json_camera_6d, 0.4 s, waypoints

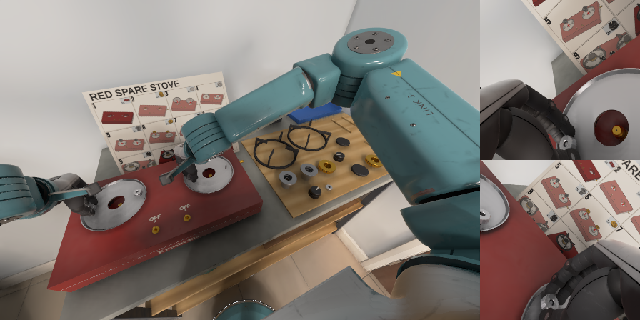R -144 41 465, -6 69 72, -60 -60 53, 15, tips 15 29 125, 24 59 125, 7 58 125. L -373 113 395, -7 69 72, 61 60 -53, 15, tips 15 -29 124, 24 -57 126, 7 -61 126. Base. Head -23 46. Camera 1276, 0 -70 -72
{"right": {"position": [-0.144, 0.041, 0.465], "rotation": [-0.796, 0.401, -0.454, -0.603, -0.599, 0.527], "gripper": 0.015, "thumb": [0.015, 0.029, 0.125], "index": [0.024, 0.059, 0.125], "middle": [0.007, 0.058, 0.125]}, "left": {"position": [-0.373, 0.113, 0.395], "rotation": [0.793, -0.400, 0.460, 0.606, 0.598, -0.525], "gripper": 0.015, "thumb": [0.015, -0.029, 0.124], "index": [0.024, -0.057, 0.126], "middle": [0.007, -0.061, 0.126]}, "base": [0.000, 0.000, 0.000], "head": [-0.398, 0.799]}

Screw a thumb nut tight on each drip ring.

{"right": {"position": [-0.144, 0.042, 0.465], "rotation": [-0.853, 0.340, -0.395, -0.518, -0.640, 0.567], "gripper": 0.000, "thumb": [0.017, 0.053, 0.117], "index": [0.022, 0.049, 0.122], "middle": [0.005, 0.048, 0.120]}, "left": {"position": [-0.373, 0.113, 0.395], "rotation": [0.853, -0.337, 0.399, 0.518, 0.641, -0.567], "gripper": 0.000, "thumb": [0.016, -0.041, 0.121], "index": [0.022, -0.051, 0.123], "middle": [0.006, -0.055, 0.124]}, "base": [0.000, 0.000, 0.000], "head": [-0.396, 0.800]}
